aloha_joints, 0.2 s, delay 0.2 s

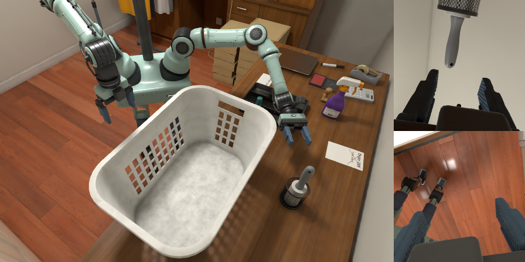R joints -12 15 9 102 -24 69 -8, 366 -120 279, -1 0 -100, 61 -79 0, 94. L joints 72 57 47 79 86 40 23, 550 497 180, 98 -19 0, 19 98 0, 56. Torso joints 334. Camera 1023 20 865, -65 13 -75, 20 98 0
[1.263, 0.989, 0.816, 1.382, 1.493, 0.704, 0.404, 0.59, -0.207, 0.257, 0.156, 1.774, -0.423, 1.203, -0.143, 1.00, 0.334]

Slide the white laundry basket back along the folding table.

[1.276, 0.977, 0.816, 1.395, 1.489, 0.713, 0.412, 0.59, -0.261, 0.452, 0.179, 1.645, -0.474, 1.168, -0.157, 1.00, 0.334]
